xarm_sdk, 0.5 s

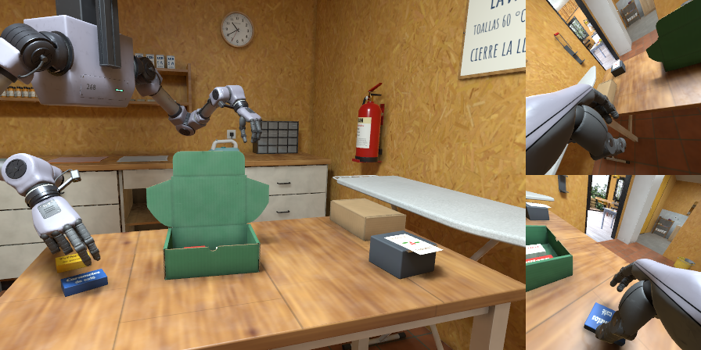R 365 -383 82, 22 27 -94, 86 -51 5, 70, tips 15 4 124, 24 90 125, 5 89 126, -11 40 66, -27 37 60. L 469 351 293, 5 -2 -100, -91 42 -5, 35, tips 15 -22 124, 23 -72 125, 5 -72 125, -11 -40 66, -27 -38 59. Base. Camera 948 -897 380, -31 93 -17, 95 32 2
right.set_servo_cartesian([364.8, -383.0, 81.5, 176.9, -20.2, 60.1])
right.set_gripper_position(623)
right.move_thumb(14.7, 4.2, 124.5)
right.move_index(24.4, 89.7, 125.3)
right.move_middle(5.0, 89.5, 125.6)
right.move_ring(-11.3, 40.2, 65.7)
right.move_little(-27.0, 37.4, 59.6)
left.set_servo_cartesian([469.4, 350.8, 293.0, -177.0, 0.0, -114.9])
left.set_gripper_position(312)
left.move_thumb(14.6, -21.6, 124.3)
left.move_index(22.7, -72.0, 125.2)
left.move_middle(5.0, -71.8, 125.2)
left.move_ring(-11.3, -40.0, 66.0)
left.move_little(-27.1, -37.9, 59.2)
base.move(0.0, 0.0, 0.0)

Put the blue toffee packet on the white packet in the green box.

right.set_servo_cartesian([358.4, -390.2, 68.2, 176.9, -20.0, 59.5])
right.set_gripper_position(624)
right.move_thumb(14.7, 3.8, 124.5)
right.move_index(24.3, 90.2, 125.3)
right.move_middle(5.0, 88.8, 125.6)
right.move_ring(-11.4, 40.4, 65.7)
right.move_little(-27.0, 37.6, 59.4)
left.set_servo_cartesian([469.5, 350.9, 293.1, -177.0, 0.1, -114.9])
left.set_gripper_position(309)
left.move_thumb(14.7, -21.4, 124.0)
left.move_index(22.8, -71.9, 124.9)
left.move_middle(5.0, -71.3, 125.3)
left.move_ring(-11.5, -39.7, 65.8)
left.move_little(-27.4, -37.8, 59.3)
base.move(0.1, 0.1, 0.0)
